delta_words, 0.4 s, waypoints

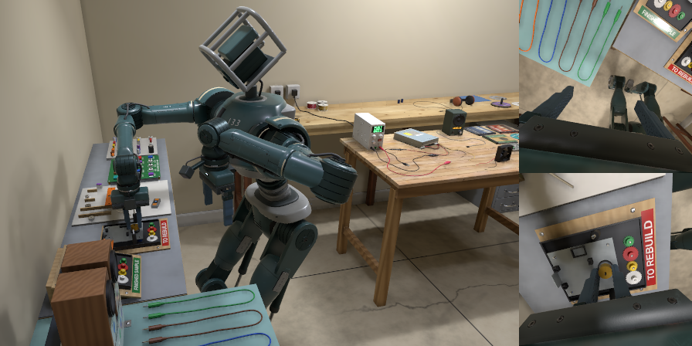R -402 703 1146, 0 100 1, 97 0 25, 23. L -105 523 923, 0 100 0, -49 0 87, 110. Base. Camera 755, 0 41 91, 100 0 0

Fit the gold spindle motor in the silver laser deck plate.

R down 8 close 4 L right 0 B500500500
